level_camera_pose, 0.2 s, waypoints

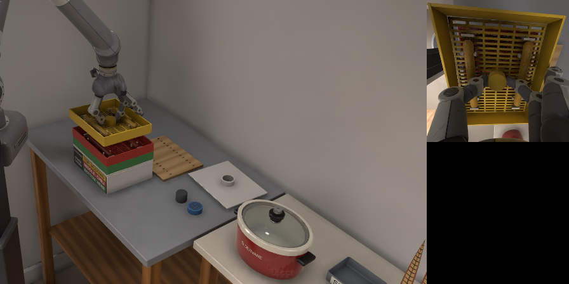R -277 868 1565, 3 100 5, 76 -5 65, 33, tips 0 -30 176, 30 108 170, 0 25 178, -30 107 171. Base. Camera 1085, 5 51 86, 99 -10 0
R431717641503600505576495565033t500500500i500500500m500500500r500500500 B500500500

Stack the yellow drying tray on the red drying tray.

R433720639503600504576495565018t500525491i500499500m500463483r500496502
